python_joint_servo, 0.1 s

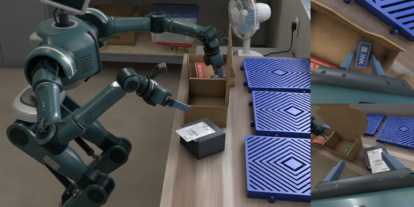R joints 48 62 -22 111 -94 68 -5, 523 -257 179, 62 54 -57, 66 -75 0, 110. L joints 84 38 -80 75 -111 87 63, 614 272 21, 26 13 -96, 46 -89 1, 48. Torso joints 197. Base. Camera 780 -1599 948, -21 84 -50, 97 23 -2
right.servo_j([0.844, 1.078, -0.387, 1.936, -1.634, 1.190, -0.094])
right.gripper.move(0.110)
left.servo_j([1.464, 0.665, -1.395, 1.304, -1.943, 1.513, 1.097])
left.gripper.move(0.048)
torso.move(0.197)
base.move(0.000, 0.000, 0.000)

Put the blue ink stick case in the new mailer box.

left.gripper.move(0.008)
